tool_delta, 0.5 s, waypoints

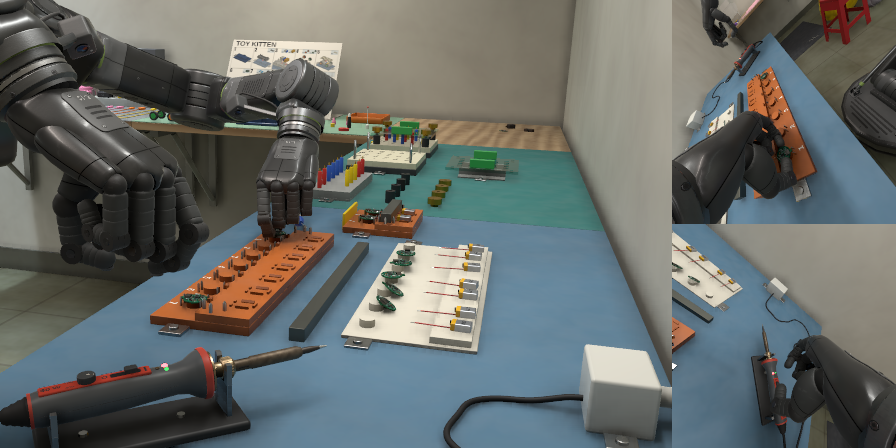R -145 174 510, 0 100 0, 97 0 -23, 15, tips 17 26 107, 18 68 108, 6 43 74, -10 40 66, -22 39 60. L -75 270 979, 0 100 0, 19 0 98, 9, tips 18 -29 107, 18 -63 108, 6 -44 65, -10 -41 59, -21 -41 53. Base. Camera 1066, 1 25 97, 100 -3 0

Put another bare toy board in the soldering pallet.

R500499500500500500499t500500500i500500500m500500500r500500500l501500499 L501500505500500498496t500498498i500503499m500500500r501500500l501500500 B500500500
